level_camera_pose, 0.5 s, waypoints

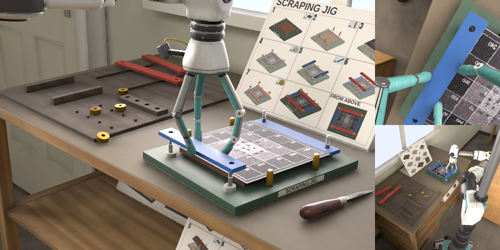R 25 433 1017, -5 100 -2, 80 5 60, 57, tips 0 -18 201, 37 22 200, -37 22 199. Base. Camera 508, 0 36 93, 100 0 0
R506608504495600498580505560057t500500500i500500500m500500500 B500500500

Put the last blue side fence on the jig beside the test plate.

R505609505496600498580505560042t500517495i497487499m502488499
